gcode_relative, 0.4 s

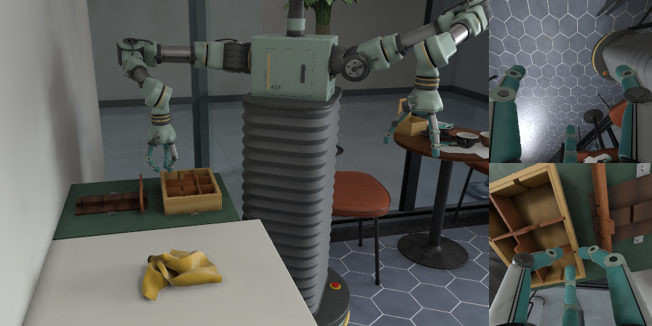R 382 -341 106, 0 2 -100, -25 -97 -2, 27, tips 0 -22 146, 19 11 147, -19 11 146. L 346 428 263, 0 0 -100, 0 -100 0, 142, tips 0 82 147, 71 -41 147, -71 -41 147. Base. Camera 1609 361 641, -89 -30 -35, -33 95 0

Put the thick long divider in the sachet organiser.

T1 G91 G1 X23.8 Y-23.1 Z-0.2 A-0.7 B-0.6 C16.2 S27.0
